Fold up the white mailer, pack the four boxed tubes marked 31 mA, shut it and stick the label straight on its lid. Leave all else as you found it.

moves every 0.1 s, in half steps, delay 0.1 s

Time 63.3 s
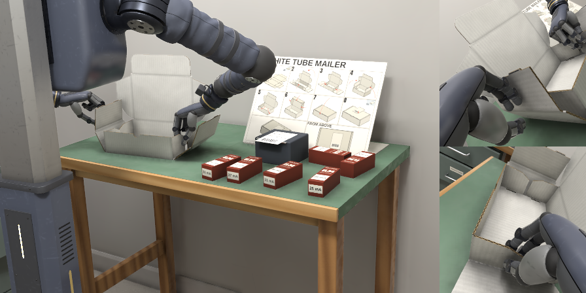C517 R468630702475595483417488555000t514540624i523551624m501553626r490543556l478542550e524562630 L402617734560579509422561488018t515470624i523437626m506437626r490460566l479461559e315587663

L553510479501550484500i501500500
L541518489500550494500
L528522496500548504500
L518524495501542516500i501498500
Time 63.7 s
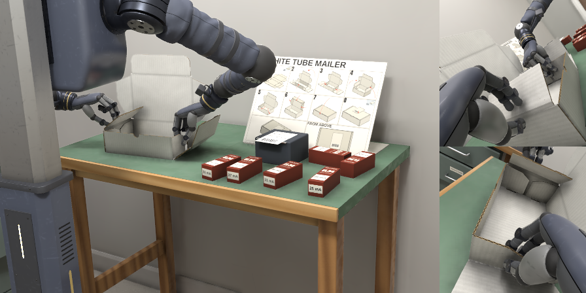C517 R468630702475595483417488555000t514540624i523551624m501553626r490543556l478542550e524562630 L410619730565575489426566513017t515470624i524438625m506437626r490460566l479461559e324589672

L514526495506534526500
L510528495510524533500i500499500
L508532497512514535500
L506532498512506533500
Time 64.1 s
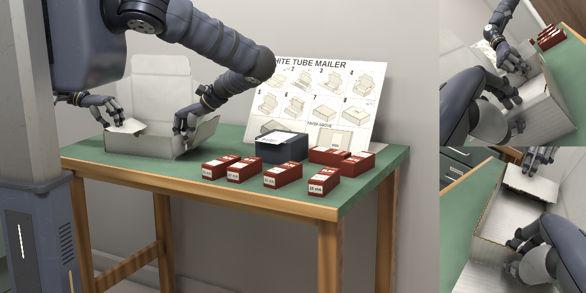C517 R468630702475595483417488555000t514540624i523551624m501553626r490543556l478542550e524562630 L412623729548586480421552534019t515470624i524436625m506435626r490460566l479461559e330586685

L506534498510500529500m501501500
L504526498507498518500i499501500
hold
Lm500502500
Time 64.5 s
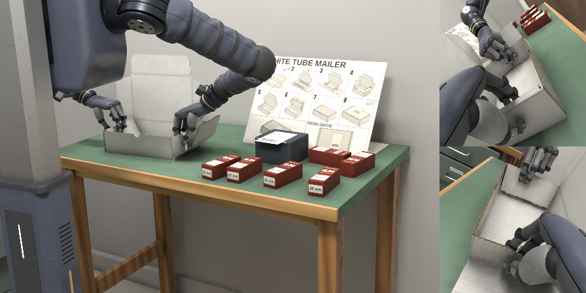C517 R468630702475595483417488555000t514540624i523551624m501553626r490543556l478542550e524562630 L413627728534593486415537538019t515470624i524436625m507436625r490460566l479461559e329584687

Li500502500
hold
hold
hold
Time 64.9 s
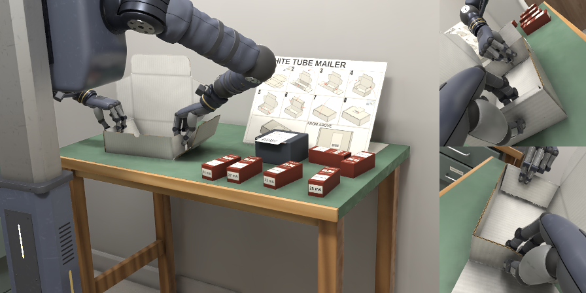C517 R468630702475595483417488555000t514540624i523551624m501553626r490543556l478542550e524562630 L413627728534593486415536538019t515470624i524436626m507436625r490460566l479461559e329584687

L502514502502498506500t501497499i500503499m499503499
L504516502503498512500t501490497i499506498m499506498r500500498l500500498
L502516502505500516500t502483495i499509498m499508497r500500497
L500518502507500518500t502482494i499508497m500508497r500500497l501500497e493490510
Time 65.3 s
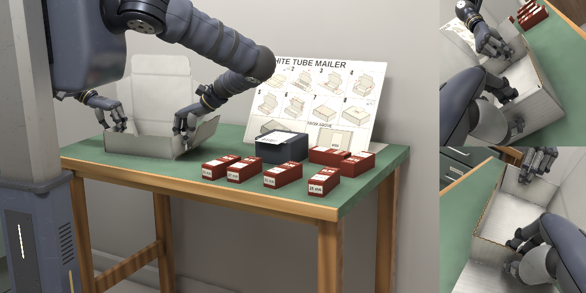C517 R468630702475595483417488555000t514540624i523551624m501553626r490543556l478542550e523562630 L413628728529595488413531538013t515467623i523439625m506439624r490460565l479461558e329584688

L500522500507498518500t502484495i499507498r500500497
L498528500507498518500r500500497l501499497
L496536498507498520500r500500497
L496544496507498520500r500500497l500500498
